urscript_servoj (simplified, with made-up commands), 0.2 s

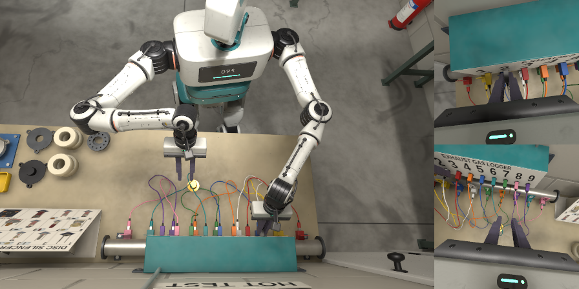R joints 99 47 -75 122 80 -102 82, 465 -200 312, 44 -8 -89, -18 -98 0, 29. L joints 93 8 -89 52 77 -72 35, 694 46 214, 41 -8 -91, -19 -98 0, 13. Torso joints 355. Base. Camera 654 -209 1214, -30 15 -94, 19 98 9
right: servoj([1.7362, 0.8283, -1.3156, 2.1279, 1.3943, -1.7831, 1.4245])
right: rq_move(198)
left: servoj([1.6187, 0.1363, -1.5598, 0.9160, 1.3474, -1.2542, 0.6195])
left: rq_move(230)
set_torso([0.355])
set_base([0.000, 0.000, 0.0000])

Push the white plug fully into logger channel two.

right: servoj([1.7372, 0.8291, -1.3148, 2.1308, 1.3953, -1.7842, 1.4266])
left: servoj([1.6189, 0.1547, -1.5607, 0.9564, 1.3400, -1.2528, 0.6427])
left: rq_move(254)
set_base([0.000, 0.000, -0.0001])
